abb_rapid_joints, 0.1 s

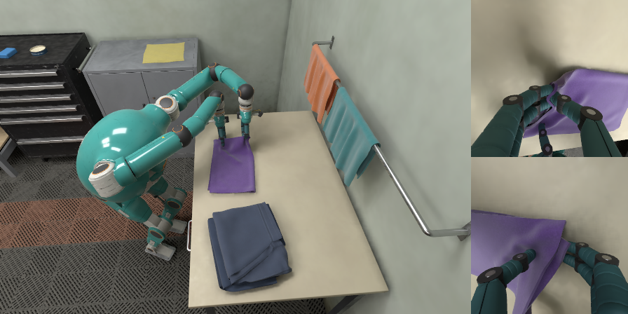R joints 143 -23 -73 34 85 -105 -29, 367 275 826, 20 -27 -94, -36 88 -32, 41, tips 0 -30 145, 12 28 146, -12 28 147. L joints 110 94 -61 112 -72 89 -21, 488 287 887, 7 -15 -99, 37 -91 17, 0, tips 0 8 145, 12 -3 146, -12 -3 146. Torso joints 304. Base. Camera 741 -662 1802, -21 64 -74, 95 31 0
T_ROB_R: MoveAbsJ [143.2,-22.7,-72.6,33.6,85.0,-105.4,-28.7], vmax, fine, tool0;
T_ROB_R: g_MoveTo 40.5;
T_ROB_R: Set_thumb [0.0,-29.8,145.0];
T_ROB_R: Set_index [11.5,27.8,146.2];
T_ROB_R: Set_middle [-11.5,28.0,146.6];
T_ROB_L: MoveAbsJ [110.2,94.3,-60.6,111.8,-71.5,88.5,-21.2], vmax, fine, tool0;
T_ROB_L: g_MoveTo 0.0;
T_ROB_L: Set_thumb [0.0,8.1,145.1];
T_ROB_L: Set_index [11.5,-3.1,146.1];
T_ROB_L: Set_middle [-11.5,-2.8,145.7];
Set_torso [304.2];
Set_base [0.0,0.0,0.0];

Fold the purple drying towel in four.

T_ROB_R: MoveAbsJ [143.1,-22.6,-72.7,33.5,85.1,-105.6,-28.8], vmax, fine, tool0;
T_ROB_R: g_MoveTo 38.3;
T_ROB_R: Set_thumb [0.0,-27.6,145.0];
T_ROB_R: Set_index [11.5,25.9,146.2];
T_ROB_R: Set_middle [-11.5,25.4,146.6];
T_ROB_L: Set_thumb [0.0,-14.2,132.3];
T_ROB_L: Set_index [11.5,14.3,137.1];
T_ROB_L: Set_middle [-11.5,13.3,137.7];
Set_base [-0.1,-0.1,0.0];
